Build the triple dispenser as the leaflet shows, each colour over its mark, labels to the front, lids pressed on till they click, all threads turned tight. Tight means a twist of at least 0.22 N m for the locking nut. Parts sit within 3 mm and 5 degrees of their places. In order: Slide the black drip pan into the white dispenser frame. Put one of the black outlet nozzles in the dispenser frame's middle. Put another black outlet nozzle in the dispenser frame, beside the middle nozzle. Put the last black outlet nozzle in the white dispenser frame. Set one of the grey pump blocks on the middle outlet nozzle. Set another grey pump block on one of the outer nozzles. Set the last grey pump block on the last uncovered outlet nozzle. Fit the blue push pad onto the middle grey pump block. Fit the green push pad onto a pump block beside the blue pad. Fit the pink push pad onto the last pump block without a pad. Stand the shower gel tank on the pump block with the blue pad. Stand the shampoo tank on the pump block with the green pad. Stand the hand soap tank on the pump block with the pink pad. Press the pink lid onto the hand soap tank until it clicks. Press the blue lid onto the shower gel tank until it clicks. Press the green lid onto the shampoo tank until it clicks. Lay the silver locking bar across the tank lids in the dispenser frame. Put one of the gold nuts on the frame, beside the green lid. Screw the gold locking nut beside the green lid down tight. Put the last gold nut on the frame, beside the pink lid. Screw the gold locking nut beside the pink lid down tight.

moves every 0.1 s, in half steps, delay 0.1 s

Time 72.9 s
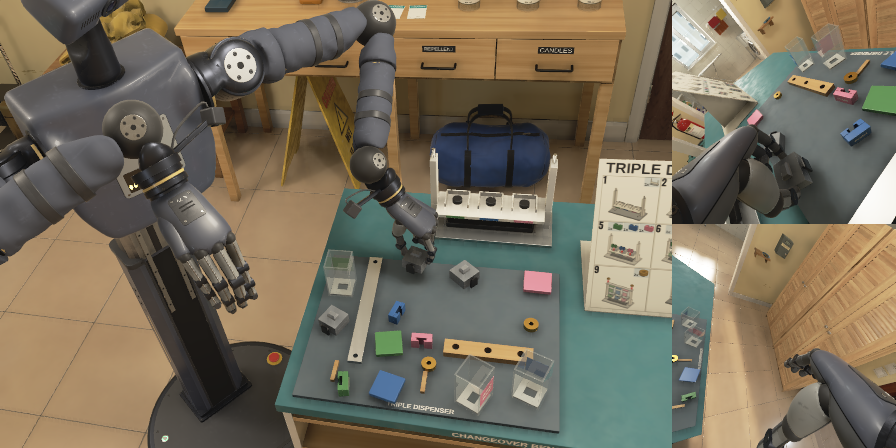C545 R440673402500600500564500424096t515488623i521606624m504606625r487607622l472604602e358643378 L508767490500600500414500550023t515480624i516427625m506457564r490459557l479460552e495680574

Li503521495
Lt502480495i503520495m500499499r499498499
Lt501480496
L500498500
L506494503500498500500t501478495i502522494
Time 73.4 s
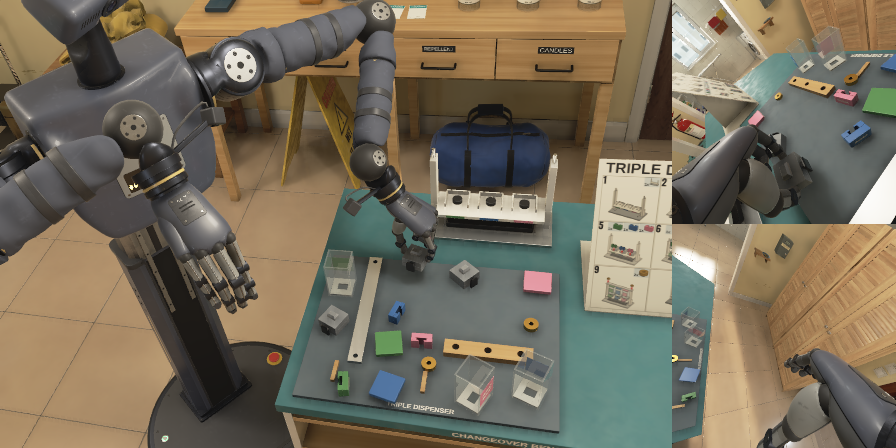C545 R440673402500600500564500424096t515488623i521606624m504606625r487607622l472604602e357643378 L509766490499600500414500551024t515480624i516427625m506455563r490457556l478459551e495679574

L517488511
L534478521500496500500t502478494
L553470532500492500500t502478495
L572468544500490500500
L585470557500488500500
